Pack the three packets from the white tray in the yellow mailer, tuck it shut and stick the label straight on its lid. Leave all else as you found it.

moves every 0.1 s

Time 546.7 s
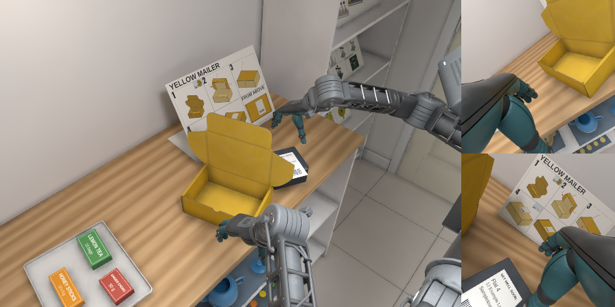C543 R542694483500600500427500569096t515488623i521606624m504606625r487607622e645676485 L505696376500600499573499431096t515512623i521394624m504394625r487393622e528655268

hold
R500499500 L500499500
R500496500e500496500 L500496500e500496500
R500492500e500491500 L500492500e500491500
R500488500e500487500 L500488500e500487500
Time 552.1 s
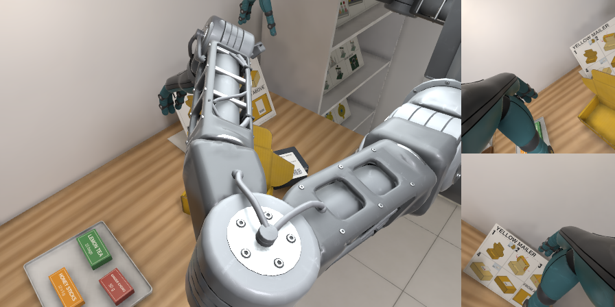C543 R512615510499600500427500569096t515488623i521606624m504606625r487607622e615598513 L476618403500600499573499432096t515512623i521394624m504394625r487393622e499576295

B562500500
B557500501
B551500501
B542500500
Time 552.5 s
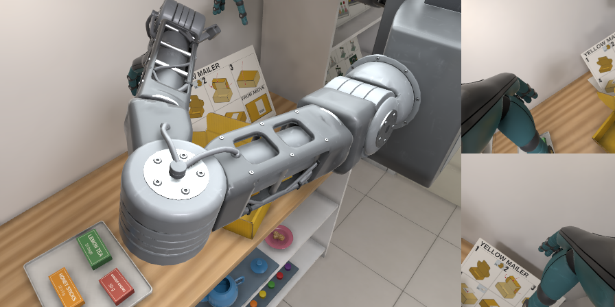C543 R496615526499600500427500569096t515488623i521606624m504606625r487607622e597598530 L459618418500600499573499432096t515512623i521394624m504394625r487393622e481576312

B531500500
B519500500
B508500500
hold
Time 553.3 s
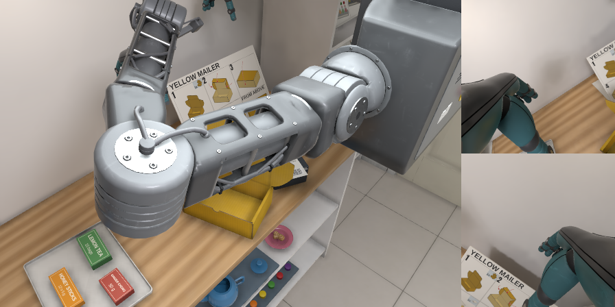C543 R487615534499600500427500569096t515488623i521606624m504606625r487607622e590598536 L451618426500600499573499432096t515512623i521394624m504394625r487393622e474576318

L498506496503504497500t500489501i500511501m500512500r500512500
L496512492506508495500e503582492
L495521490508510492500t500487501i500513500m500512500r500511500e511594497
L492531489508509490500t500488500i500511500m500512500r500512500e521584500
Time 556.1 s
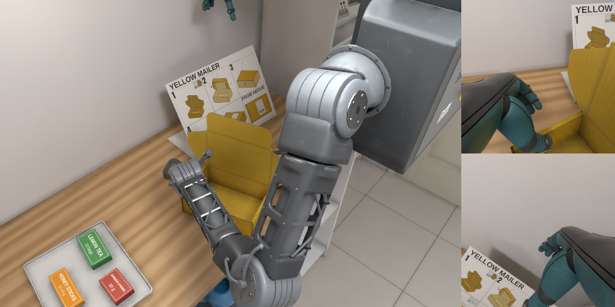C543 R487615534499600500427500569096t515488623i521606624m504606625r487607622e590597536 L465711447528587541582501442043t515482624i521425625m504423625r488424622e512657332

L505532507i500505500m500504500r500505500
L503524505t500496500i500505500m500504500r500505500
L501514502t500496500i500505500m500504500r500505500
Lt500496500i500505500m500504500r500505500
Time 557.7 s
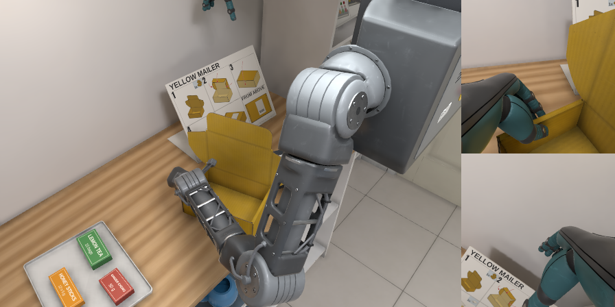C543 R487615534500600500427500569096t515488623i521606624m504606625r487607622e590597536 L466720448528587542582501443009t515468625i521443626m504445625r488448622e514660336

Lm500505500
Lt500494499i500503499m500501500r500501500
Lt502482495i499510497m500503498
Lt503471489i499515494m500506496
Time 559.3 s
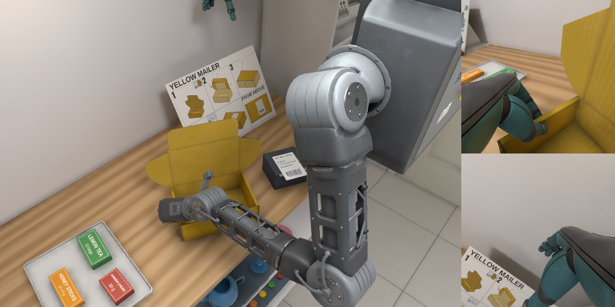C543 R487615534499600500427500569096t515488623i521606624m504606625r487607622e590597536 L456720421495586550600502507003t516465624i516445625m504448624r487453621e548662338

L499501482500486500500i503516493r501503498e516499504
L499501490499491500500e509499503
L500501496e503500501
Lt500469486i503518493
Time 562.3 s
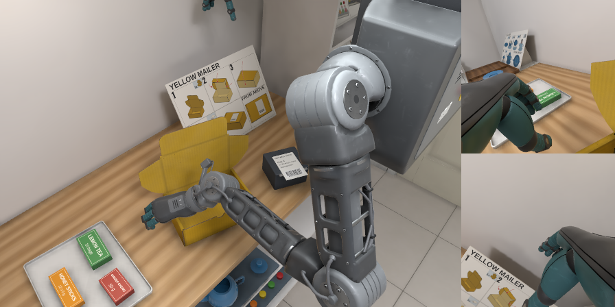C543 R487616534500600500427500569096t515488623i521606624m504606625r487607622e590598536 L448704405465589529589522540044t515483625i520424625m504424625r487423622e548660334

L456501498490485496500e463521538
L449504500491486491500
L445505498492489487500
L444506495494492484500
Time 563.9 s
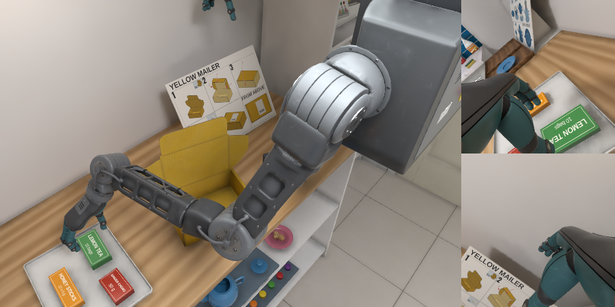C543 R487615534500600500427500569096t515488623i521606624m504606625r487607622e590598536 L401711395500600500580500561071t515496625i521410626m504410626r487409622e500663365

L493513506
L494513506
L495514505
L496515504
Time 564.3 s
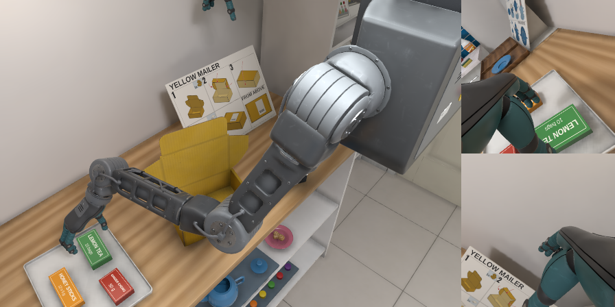C543 R487615534500600500427500569096t515488623i521606624m504606625r487607622e590598536 L398717398500600500580500561078t515500625i521407626m504407625r487406622e498662368

L496515504
L496515504
L497515503
L499517502
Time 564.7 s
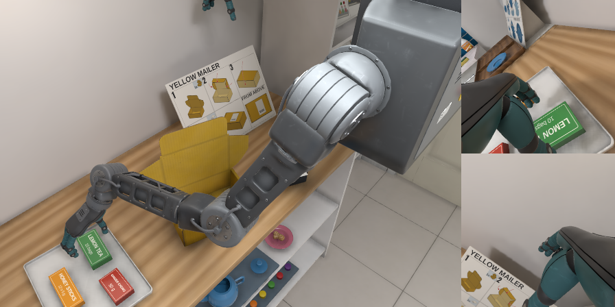C543 R487615534499600500427500569096t515488623i521606624m504606625r487607622e590598536 L396723399500600500580500561078t515500625i521407626m504407625r487406622e496661371

L500519501
L500518500
L500515500
L500508500
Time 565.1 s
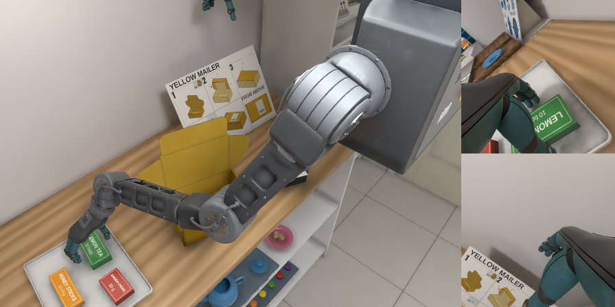C543 R487615534500600500427500569096t515488623i521606624m504606625r487607622e590598536 L396731399500600500579500561078t515500625i521407626m504407625r487406622e495660373

hold
hold
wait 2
Lt500496500i500504500m500505500r500505500
hold
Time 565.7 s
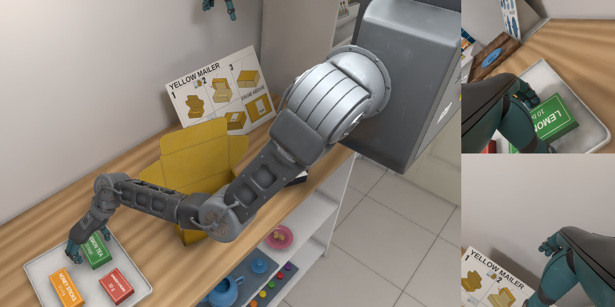C543 R487615534500600500427500569096t515488623i521606624m504606625r487607622e590598536 L396731399500600500580500561073t515498625i521409626m504410625r487409622e495660373

Li500504500m500505500r500505500
Lt500496500i500504500m500505500r500505500
Li500504500m500505500r500505500
Lt500497500i500504500m500505500r500505500
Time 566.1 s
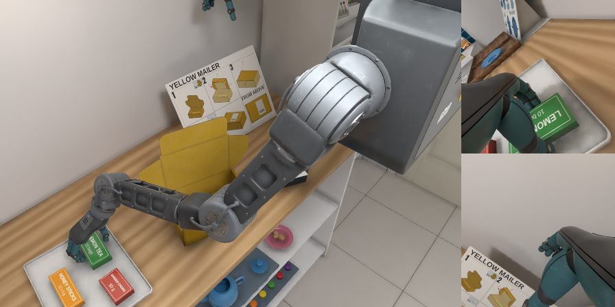C543 R487615534500600500427500569096t515488623i521606624m504606625r487607622e590598536 L396731399500600500580500561065t515494625i521413626m504415625r487415622e495660373

Lt500497500i500504500m500505500r500505500
Lt500497500i500504500m500505500r500505500
Lt500496500i500504500m500505500r500505500
Lt500496500i500505500m500505500r500505500
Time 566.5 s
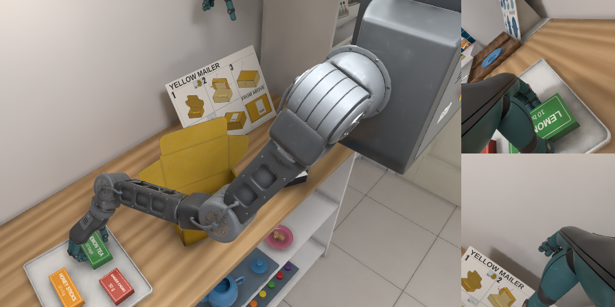C543 R487615534499600500427500569096t515488623i521606624m504606625r487607622e590598536 L396731399500600500580500561056t515491625i521419626m504421626r487421622e495660373

Lt500501500i500505500m500499500r500505500
Li500505500m500499500r500500499
Lt500499500i500501500m500501500r500501500
Lt500492500i500501500m500503500
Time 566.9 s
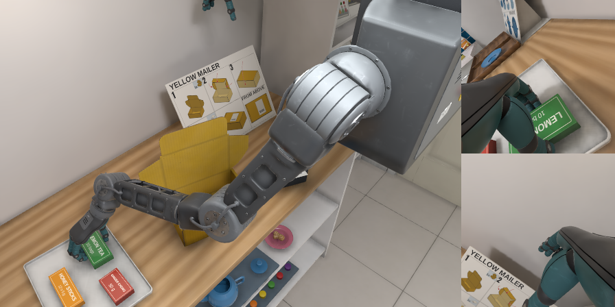C543 R487615534499600500427500569096t515488623i521606624m504606625r487607622e590598536 L396731399500600500580500561056t515493625i521422626m504421626r487423622e495660373

Lt501486499i500504499m500505499
Lt501485499i500506499r500502500
Lt500487499i500507499m500504499
Lt500486499i500509499m500506499r500503499
hold
Lt499486499
hold
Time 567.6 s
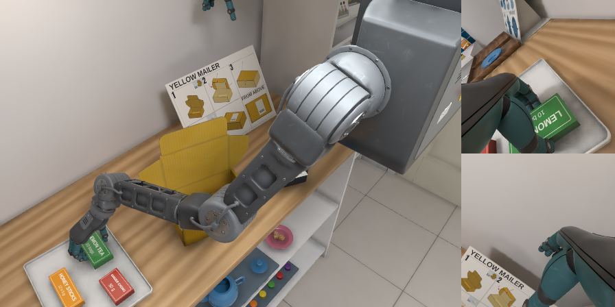C543 R487615534500600500427500569096t515488623i521606624m504606625r487607622e590598536 L396731399500600500580500561053t516491625i521423625m504423625r487424621e495660373

L500495500
L500485500
L500473499
L500463499
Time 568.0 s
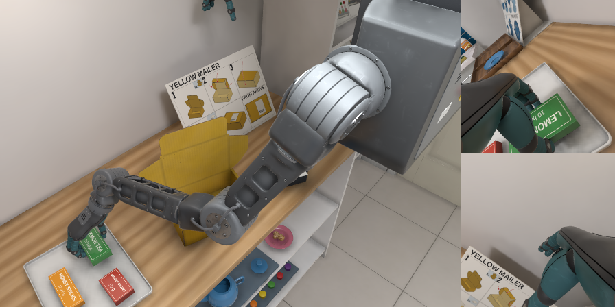C543 R487615534499600500427500569096t515488623i521606624m504606625r487607622e590598536 L396725399500600500580500561053t515491625i521423625m504423625r487424621e496661372

L502457497499502498500e501500487
L505453494498507496500e500499482
L510454491497512495500e501499478
L514458490496515494500
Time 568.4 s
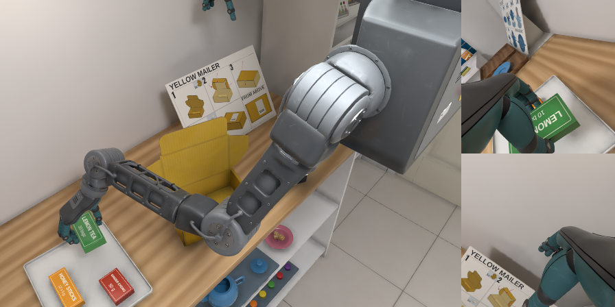C543 R487615534499600500427500569096t515488623i521606624m504606625r487607622e590597536 L399706397504600497585498553053t515491625i521423625m504423625r487424621e497661365

L516462489496516493500
L517466490497517493500
L519470491499517493500
L521474492500517493500
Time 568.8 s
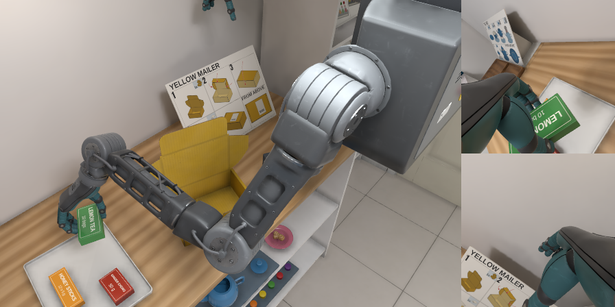C543 R487615534499600500427500569096t515488623i521606624m504606625r487607622e590597536 L407691393512599491595492531053t515491625i521423625m504423625r487424621e499660354

L522478494501517494500
L523483497502518495500
L526488499503518495500
L527493500504517496500
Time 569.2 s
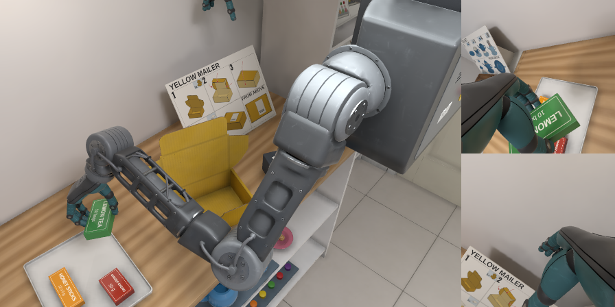C543 R487615534499600500427500569096t515488623i521606624m504606625r487607622e590597536 L417683391517598490599484504053t515491625i521423625m504423625r487424621e503660346

L528498503506517498500
L530503506507517498500
L532506508507517499500
L532510511507516500500
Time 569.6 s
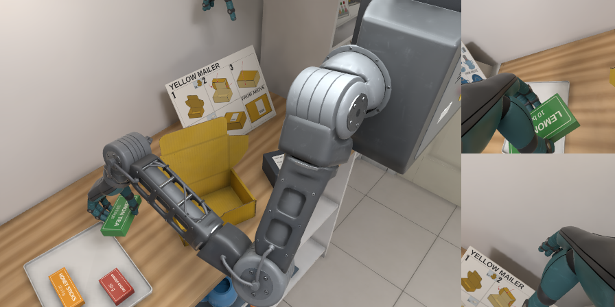C543 R487615534499600500427500569096t515488623i521606624m504606625r487607622e590597536 L430684394517598494596482477053t515491625i521423625m504423625r487424621e514661339

L533514513507516501500
L534516515507517502500
L536517518507517503500
L537519520507516504500
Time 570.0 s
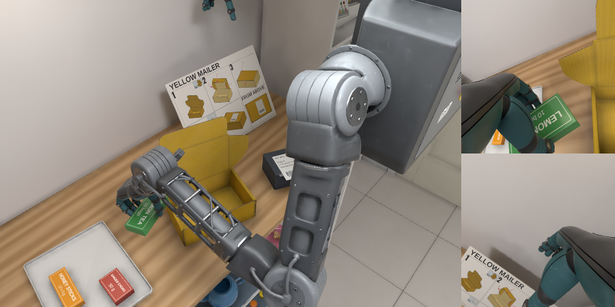C543 R487615534500600500427500569096t515488623i521606624m504606625r487607622e590597536 L445690401513599501587489453053t515491625i521423625m504423625r487424621e528661333

L538519523506516504500
L538518524505517505500
L539516527504517505500
L540514528502517505500
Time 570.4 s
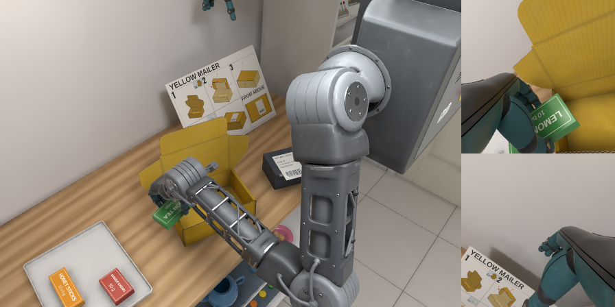C543 R487615534500600500427500569096t515488623i521606624m504606625r487607622e590597536 L461698412507600505573498432053t515491625i521423625m504423625r487424621e539659329

L539510530501517505500
L538507530499517504500
L536503529497516504500
L531499526496514503500t498486499i499507499r501502500
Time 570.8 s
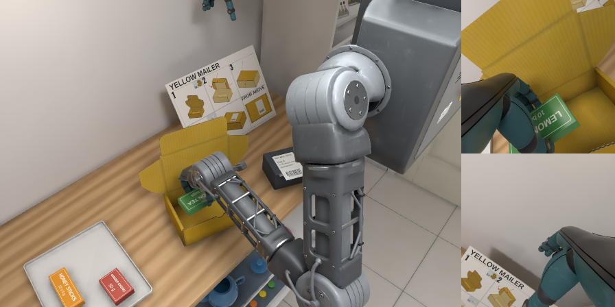C543 R487615534500600500427500569096t515488623i521606624m504606625r487607622e590597536 L478701424501600503554502416053t515491625i521423625m504423625r487424621e541658328

L522498518497510502500
L509499508499505500500
hold
hold
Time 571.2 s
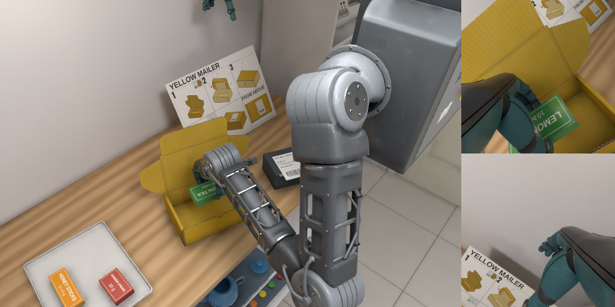C543 R487615534500600500427500569096t515488623i521606624m504606625r487607622e590597536 L483701429500600500546500411053t514491625i520423625m504423625r488423622e539659330

hold
L497511508
L495522514
L495531514
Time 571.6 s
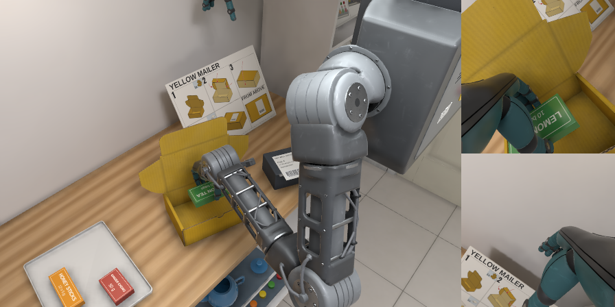C543 R487615534500600500427500569096t515488623i521606624m504606625r487607622e590597536 L482704431500600500546500411053t514491625i520423625m504423625r488423622e538661333

L497536508t500485499i500507499
L499539504
L500538502
L500533500
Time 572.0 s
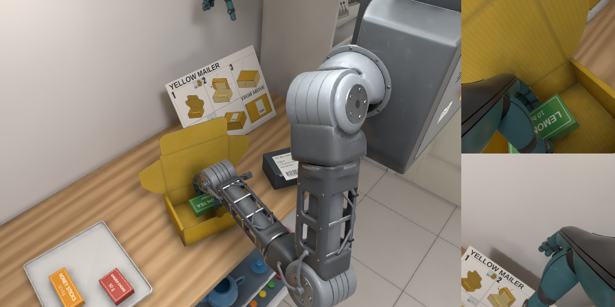C543 R487615534500600500427500569096t515488623i521606624m504606625r487607622e590597536 L481722434500600500546500411053t514491625i521423625m504423625r488423622e538663336

L500528499
L500521500
L500515500
L500508500t501485499r500502500
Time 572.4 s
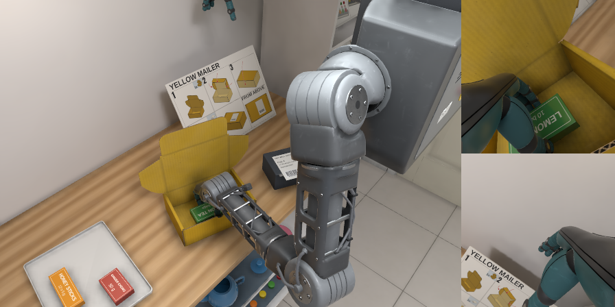C543 R487615534500600500427500569096t515488623i521606624m504606625r487607622e590597536 L481731434500600500546500411053t514491625i521423625m504423625r488423622e538663338

hold
hold
L500500500t501489499i500505499m500504499
L500497500t500496500i500502500m500501500r500501500
L500490500t500501500i500499500m500499500r500499500
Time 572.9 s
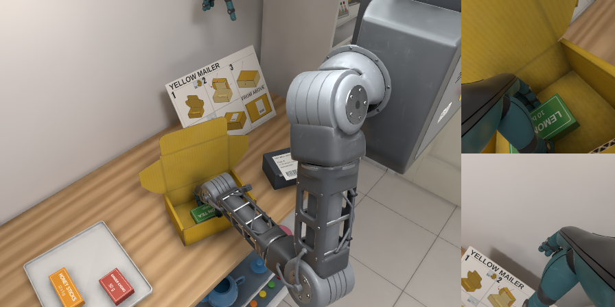C543 R487615534500600500427500569096t515488623i521606624m504606625r487607622e590597536 L481731434500600500546500411054t515492624i521422625m504423626r488423622e538663338

L500481500t500503500i500497500m500497500r500496500
L500471500t500504500i500495500m500495500r500494500
L500462499t500516500i500481500m500481500r500482500
L501454497t500513500i500482500m500482500r500483500e502497494
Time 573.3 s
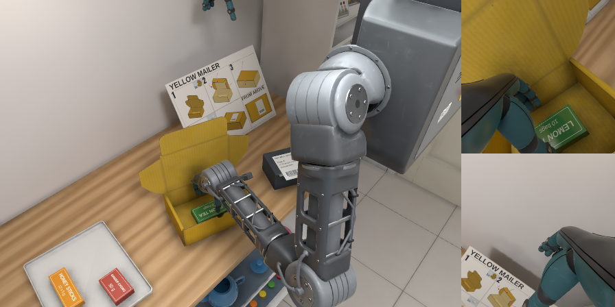C543 R487615534499600500427500569096t515488623i521606624m504606625r487607622e590597536 L481720434500600500546500411070t515499625i521413626m504414626r487414622e538662335

L501449495t500506499r500487499
L498455487500497500500t500499500
L492466479500492500500r500498500
L482484475499487500500
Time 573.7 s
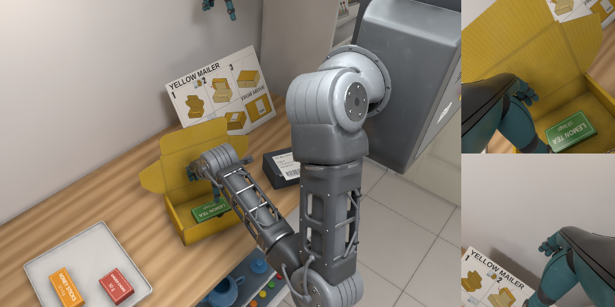C543 R487615534499600500427500569096t515488623i521606624m504606625r487607622e590597536 L480701429500600500551500414088t515505624i521402625m504402626r487401621e539660331

L471498476499483500500
L465504476500481500500
L465505475500480501500
L465504475500480501500
